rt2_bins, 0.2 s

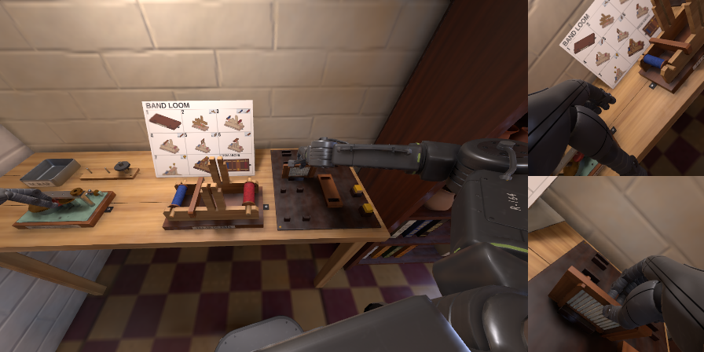R 574 -276 90, 18 -4 -98, 96 -22 18, 4, tips 13 33 104, 19 49 103, 4 49 101, -8 34 56, -17 33 50. L 402 380 237, 0 0 -100, -91 42 0, 81, tips 13 10 103, 18 -89 104, 3 -90 105, -11 -90 102, -24 -88 86. Base. Head -14 46. Camera 131 -19 541, 67 -17 -72, -25 -97 0

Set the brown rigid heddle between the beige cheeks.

0 127 130 145 128 129 135 255 128 128 128 128 128 128 128 128 128 128 128 128 128 128 128 128 128 128 128 128 128 0 128 128 128 128 128 128 128 128 128 128 128 128 128 128 128 128 128 128 128 128
